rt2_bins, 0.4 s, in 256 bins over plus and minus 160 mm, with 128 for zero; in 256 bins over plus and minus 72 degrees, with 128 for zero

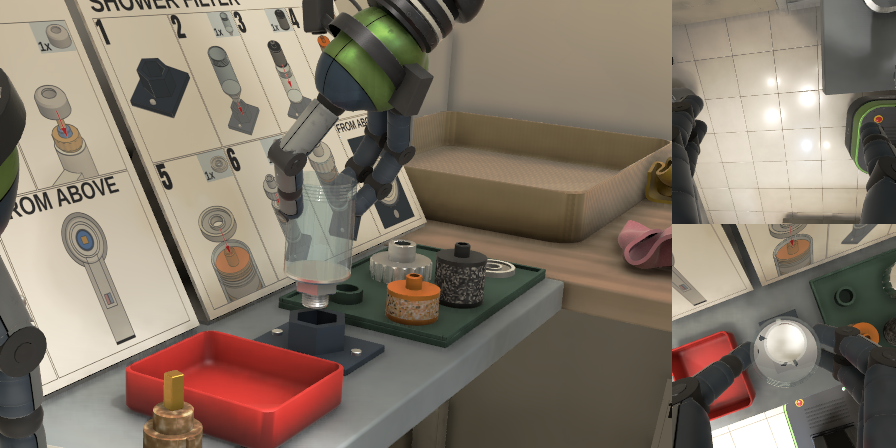R 544 93 987, 40 -12 -91, -22 -97 3, 44, tips 0 -30 145, 12 30 147, -12 30 146. L 426 582 987, 14 10 -99, -15 -98 -12, 126, tips 0 75 145, 12 -74 147, -12 -74 147. Base. Camera 105 791 1179, 50 -83 -25, -84 -53 5

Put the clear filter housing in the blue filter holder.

0 128 127 120 129 130 128 196 128 128 128 128 128 128 128 128 128 128 128 128 128 128 128 0 128 128 128 128 128 128 128 128 128 128 128 128
